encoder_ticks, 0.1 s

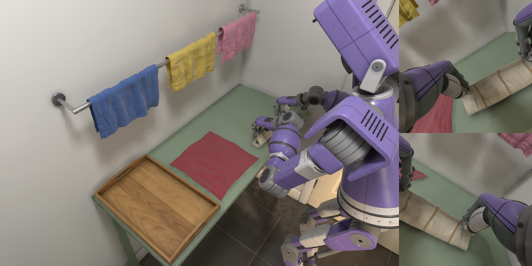R joints 3 37 1 123 22 -53 24, 422 -271 71, 21 9 -97, 98 -1 21, 0, tips 15 41 125, 21 52 126, 4 50 124, -12 45 121. L joints 46 8 -69 107 -17 -87 70, 419 -96 74, 22 -9 -97, -98 1 -22, 0, tips 11 -47 123, 21 -53 126, 4 -62 124, -12 -50 120. Torso joints 482. Base. Camera -2 832 972, 49 -55 -68, -76 -65 -2
2078,2468,2057,3453,2303,1444,2326,0,15,41,125,21,52,126,4,50,124,-12,45,121,2569,2135,1260,3263,1850,1056,2848,0,11,-47,123,21,-53,126,4,-62,124,-12,-50,120,482,0,0,2048

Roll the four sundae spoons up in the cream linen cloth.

2132,2477,2030,3421,2327,1403,2325,0,17,57,119,20,41,122,4,48,123,-12,45,121,2587,2127,1281,3232,1901,1063,2834,0,17,-58,119,20,-41,122,4,-61,124,-12,-50,120,483,0,0,2048
